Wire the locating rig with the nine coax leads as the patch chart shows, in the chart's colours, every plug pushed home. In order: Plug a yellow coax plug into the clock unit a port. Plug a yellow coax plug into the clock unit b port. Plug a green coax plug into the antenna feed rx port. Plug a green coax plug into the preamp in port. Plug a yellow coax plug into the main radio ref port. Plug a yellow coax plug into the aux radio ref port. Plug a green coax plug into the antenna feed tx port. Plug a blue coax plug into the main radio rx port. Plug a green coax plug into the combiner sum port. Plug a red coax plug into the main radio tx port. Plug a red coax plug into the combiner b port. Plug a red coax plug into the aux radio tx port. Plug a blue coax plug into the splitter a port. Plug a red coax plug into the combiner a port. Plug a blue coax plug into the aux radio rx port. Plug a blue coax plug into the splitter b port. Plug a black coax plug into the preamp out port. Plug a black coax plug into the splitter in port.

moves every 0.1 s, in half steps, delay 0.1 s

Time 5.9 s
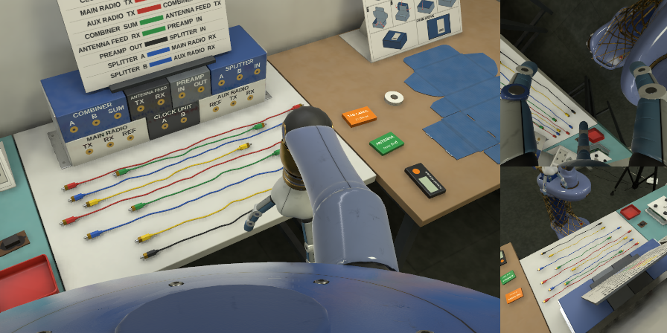C547 R526687388500600501436500423142t500418647i571541647m429541647e532609308

hold
B502497498
B507490492
B514481483
B520472475
B526464469
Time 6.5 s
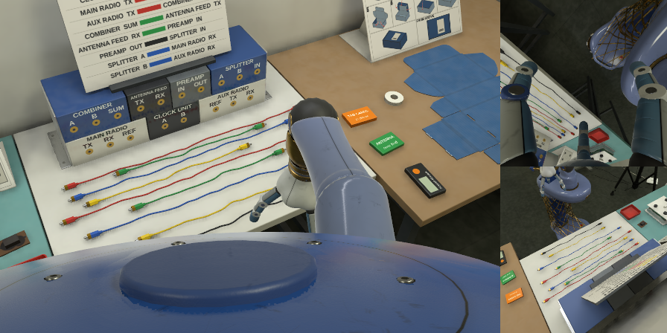C547 R530687396500600501433501426142t500418647i571541647m429541647e533609316

B530457463
B533451459
B536447456
B537446454
B536447455
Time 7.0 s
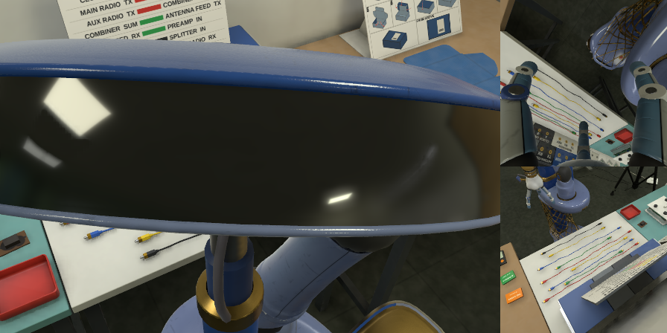C547 R546688422500600501423501436142t500418647i571541647m429541647e537609339

B535450457
B532454461
B528460466
B523467472
B516477480
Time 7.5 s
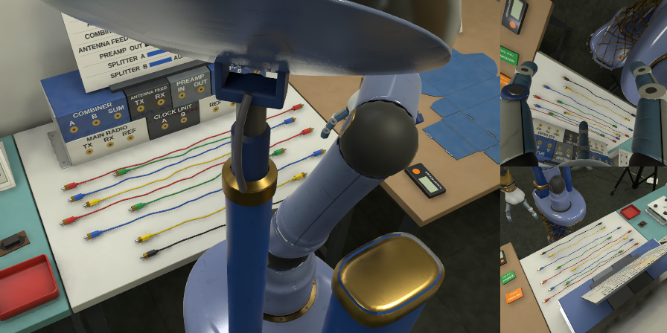C547 R567688446500600501415500448142t500418647i571541647m429541647e546609366

B510487489
hold
hold
hold
hold
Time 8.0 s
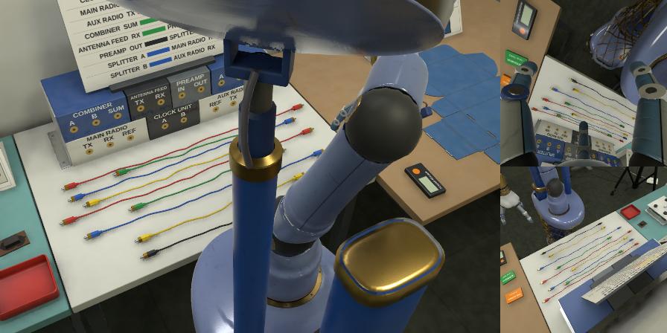C547 R571687450500600501413501450142t500418647i571541647m429541647e548609373

hold
hold
hold
hold
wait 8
R496508506500516500500t500502500i499499500m501499500
